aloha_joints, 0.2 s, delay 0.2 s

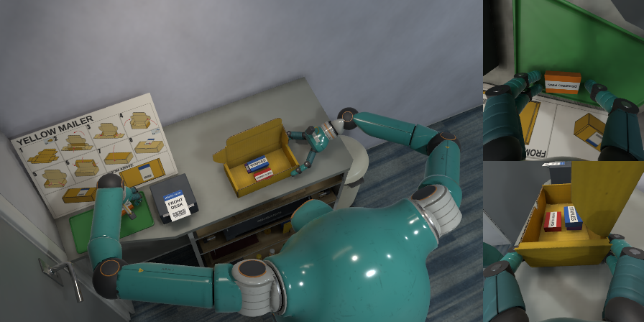R joints 45 52 -49 93 127 -49 11, 445 -62 881, 0 92 -40, 100 1 1, 104, tips 0 -61 146, 12 60 147, -12 61 147. L joints 64 83 -69 85 88 -64 -56, 497 487 873, 18 4 -98, -26 96 -1, 66, tips 0 42 146, 12 -42 146, -12 -41 147. Torso joints 481. Base. Camera -247 338 2332, 45 -16 -88, -39 -92 -4
[1.114, 1.453, -1.207, 1.485, 1.542, -1.110, -0.984, 0.53, 0.000, 0.042, 0.146, 0.012, -0.042, 0.146, -0.012, -0.041, 0.147, 0.792, 0.916, -0.860, 1.616, 2.212, -0.849, 0.193, 0.82, 0.000, -0.061, 0.146, 0.012, 0.060, 0.147, -0.012, 0.061, 0.147, 0.481, 0.000, 0.000, 0.000]

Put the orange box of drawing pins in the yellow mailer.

[1.111, 1.450, -1.208, 1.482, 1.539, -1.107, -0.984, 0.45, 0.000, 0.037, 0.146, 0.012, -0.037, 0.146, -0.012, -0.036, 0.147, 0.793, 0.915, -0.860, 1.616, 2.211, -0.848, 0.193, 0.71, 0.000, -0.033, 0.147, 0.012, 0.036, 0.148, -0.012, 0.039, 0.148, 0.481, 0.000, 0.000, 0.000]
